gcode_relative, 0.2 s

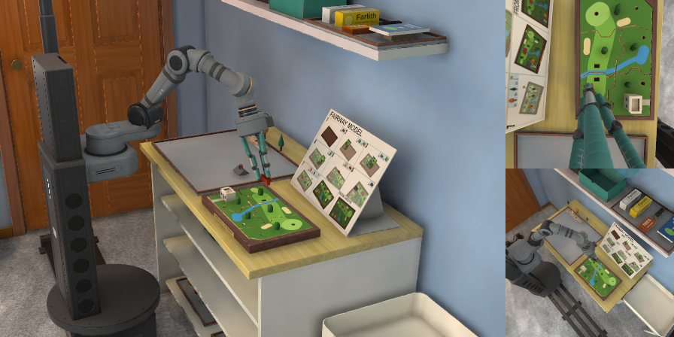R 457 -461 106, 8 -38 -92, -76 -63 19, 25. Base. Camera -504 -2200 975, 43 81 -39, 88 -47 0

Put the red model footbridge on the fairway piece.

G91 G1 X-12.8 Y-36.0 Z-10.9 A0.2 B0.3 C-8.2 S20.4
